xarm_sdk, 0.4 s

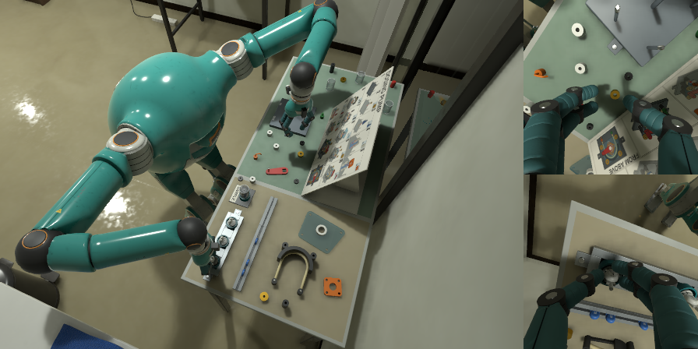R 411 -302 49, -1 4 -100, -61 79 3, 13, tips 0 -17 146, 12 9 146, -12 18 147. L 375 204 112, 0 0 -100, 55 84 0, 30, tips 0 24 145, 12 -23 147, -12 -23 147. Base. Camera 690 -416 965, -30 41 -86, 81 59 0
right.set_servo_cartesian([410.7, -302.1, 49.5, 178.1, 1.1, -142.6])
right.set_gripper_position(89)
right.move_thumb(0.0, -16.8, 145.9)
right.move_index(11.5, 9.4, 145.8)
right.move_middle(-11.5, 17.5, 147.0)
left.set_servo_cartesian([375.3, 204.4, 111.8, 180.0, 0.2, 146.8])
left.set_gripper_position(201)
left.move_thumb(0.0, 23.9, 145.4)
left.move_index(11.5, -23.0, 146.9)
left.move_middle(-11.5, -23.1, 146.9)
base.move(0.0, 0.0, 0.0)

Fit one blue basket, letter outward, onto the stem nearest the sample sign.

right.set_servo_cartesian([413.8, -296.3, 82.2, 178.1, 1.1, -142.6])
right.set_gripper_position(113)
right.move_thumb(0.0, -17.4, 145.9)
right.move_index(11.5, 15.4, 146.8)
right.move_middle(-11.5, 16.5, 147.0)
left.set_servo_cartesian([375.4, 204.6, 111.6, 180.0, 0.2, 146.8])
left.move_thumb(0.0, 24.2, 145.5)
left.move_index(11.5, -22.8, 146.9)
left.move_middle(-11.5, -23.0, 147.0)
base.move(0.0, -0.1, 0.0)
